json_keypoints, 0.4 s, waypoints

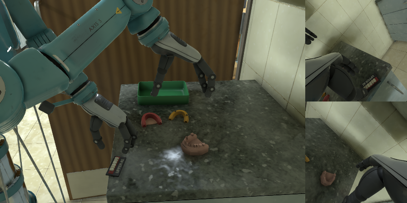R 559 -97 209, 0 0 -100, 100 0 0, 96, tips 15 -12 123, 21 106 124, 4 106 125. L 396 -103 64, 1 1 -100, -97 24 0, 46, tips 15 -16 124, 21 -77 125, 4 -78 125. Camera 473 -595 461, 4 87 -49, 100 -5 -1
{"right": {"points": [559.2, -96.6, 328.6, 501.2, -96.7, 208.6, 617.2, -96.6, 208.6], "thumb": [15.0, -12.0, 123.1], "index": [21.2, 105.6, 124.3], "middle": [4.0, 106.3, 125.3]}, "left": {"points": [395.0, -104.5, 184.0, 363.3, -95.6, 63.9, 427.9, -111.2, 64.1], "thumb": [14.8, -16.1, 123.8], "index": [21.1, -77.1, 125.2], "middle": [4.2, -78.1, 125.0]}}

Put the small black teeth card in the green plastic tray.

{"right": {"points": [558.9, -96.4, 328.7, 500.9, -96.5, 208.7, 616.9, -96.3, 208.7]}, "left": {"points": [396.2, -110.7, 181.6, 364.1, -102.9, 61.5, 429.1, -118.6, 61.7], "thumb": [14.8, -15.6, 123.8], "index": [21.0, -77.4, 125.2], "middle": [4.3, -78.2, 124.9]}}
